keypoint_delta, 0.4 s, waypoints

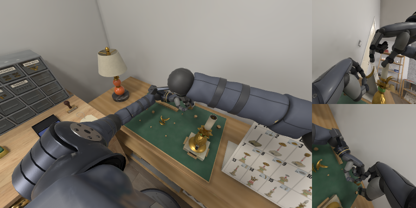R 146 348 360, 37 93 1, 20 -9 98, 12, tips 15 28 124, 15 65 125, 7 44 74, -10 40 66, -21 39 59. L 177 415 376, 48 25 -84, -75 60 -26, 0, tips 18 -37 106, 19 -53 108, 7 -44 66, -10 -41 59, -21 -41 53. Base. Camera 613, 0 71 70, 100 0 0

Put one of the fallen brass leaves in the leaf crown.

R508527501503499505501500496t500501500i500499500m500500498r500500498l500500498 L500500500t500498500i501503499m500500500r500500501l500500500
